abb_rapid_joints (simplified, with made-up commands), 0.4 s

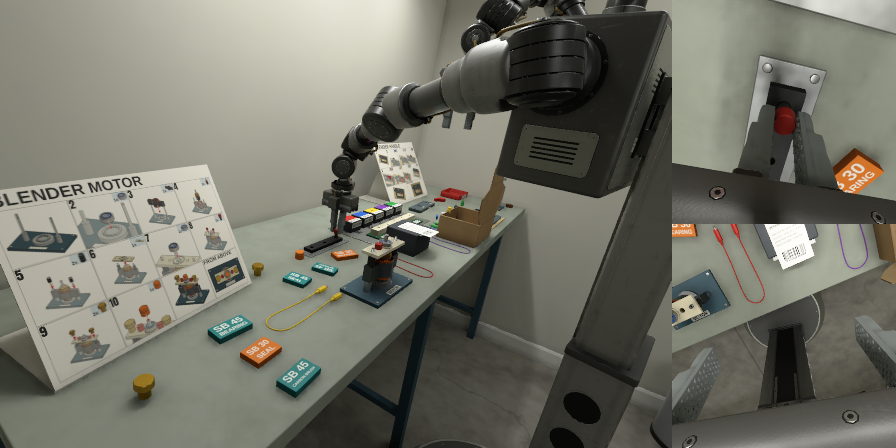R joints 142 12 -118 128 -46 31 -154, 376 -94 416, 0 0 -100, 0 -100 0, 110. L joints 77 -12 -131 29 -57 25 64, 630 69 46, 0 0 -100, -98 -19 0, 17. Torso joints 900. Base. Camera -152 878 447, 66 -68 -32, -68 -72 11
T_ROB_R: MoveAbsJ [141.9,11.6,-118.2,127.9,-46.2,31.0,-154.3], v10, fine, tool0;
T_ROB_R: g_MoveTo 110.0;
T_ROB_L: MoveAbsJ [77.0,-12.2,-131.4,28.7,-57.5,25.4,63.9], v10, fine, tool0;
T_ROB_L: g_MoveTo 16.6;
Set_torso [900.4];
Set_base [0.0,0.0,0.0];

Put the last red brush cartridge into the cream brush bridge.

T_ROB_R: MoveAbsJ [141.8,11.5,-118.1,128.0,-46.2,30.8,-154.1], v10, fine, tool0;
T_ROB_L: MoveAbsJ [86.7,2.0,-116.9,63.8,-63.9,8.6,75.2], v400, fine, tool0;
T_ROB_L: g_MoveTo 0.0;
